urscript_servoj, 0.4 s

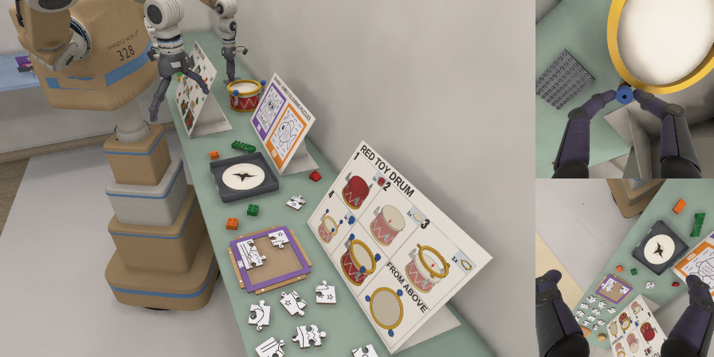R joints 140 38 -123 116 -74 34 100, 343 -289 346, 0 0 -100, 48 88 0, 126, tips 0 -94 132, 0 94 134. L joints 102 72 -123 105 -67 -2 -150, 306 472 117, 0 0 -100, -2 -100 0, 22, tips 0 19 146, 0 -20 147. Torso joints 577. Base. Camera 673 -1088 765, -10 77 -63, 99 11 -2
servoj([2.4434, 0.6576, -2.1459, 2.0193, -1.2970, 0.5924, 1.7484]) # right
rq_move(0) # right
set_thumb([0.000, -0.094, 0.132]) # right
set_index([0.000, 0.094, 0.134]) # right
servoj([1.7731, 1.2499, -2.1449, 1.8293, -1.1776, -0.0341, -2.6111]) # left
rq_move(210) # left
set_thumb([0.000, 0.019, 0.146]) # left
set_index([0.000, -0.020, 0.147]) # left
set_torso([0.577])
set_base([0.000, 0.000, 0.0000])

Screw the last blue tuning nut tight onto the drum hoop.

set_index([0.000, 0.094, 0.133]) # right
servoj([1.7193, 1.2628, -2.0617, 1.8325, -1.2134, -0.0496, -1.9079]) # left
rq_move(186) # left
set_thumb([0.000, 0.025, 0.146]) # left
set_index([0.000, -0.025, 0.147]) # left
set_base([0.000, 0.000, -0.0003])
